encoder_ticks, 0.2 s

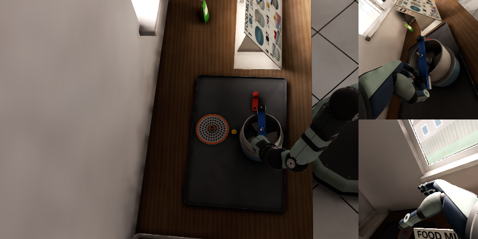R joints 149 21 -7 111 -58 12 25, 554 -106 1154, 14 97 -20, 99 -12 8, 81, tips 13 -10 103, 18 89 104, 3 90 105, -11 90 102. L joints 138 28 -32 95 -48 -30 -70, 470 365 919, 0 0 -100, -56 83 0, 11, tips 15 -22 91, 14 -54 92, 6 -38 53, -8 -36 47. Torso joints 697. Base. Camera 494 952 2463, 16 -40 -90, -99 -11 -13
3740,2282,1967,3312,1389,2185,2332,81,13,-10,103,18,89,104,3,90,105,-11,90,102,3617,2362,1687,3133,1502,1704,1254,11,15,-22,91,14,-54,92,6,-38,53,-8,-36,47,697,0,0,2048

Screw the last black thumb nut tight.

3741,2283,1967,3313,1388,2185,2331,81,13,-10,103,18,89,104,3,90,105,-11,90,102,3514,2401,1765,2937,1388,1458,1153,0,14,-33,86,17,-41,85,6,-38,53,-8,-36,47,697,0,0,2048
